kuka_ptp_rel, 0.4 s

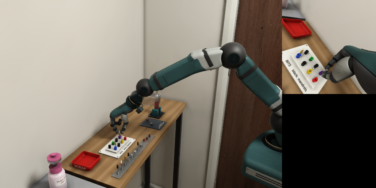R joints -32 37 84 23 0, 623 365 52, 0 0 -100, 85 53 0, 0, tips 15 36 124, 16 58 125, 6 44 69. Torso joints 475. Camera -141 1071 661, 62 -69 -39, -74 -67 0

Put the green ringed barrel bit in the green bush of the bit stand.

GRIP(4.5)
SET_thumb({thumb_x -0.1, thumb_y -1.5, thumb_z 0.0})
SET_index({index_x -0.9, index_y 1.1, index_z -0.1})
SET_middle({middle_x 0.1, middle_y -0.4, middle_z 2.7})
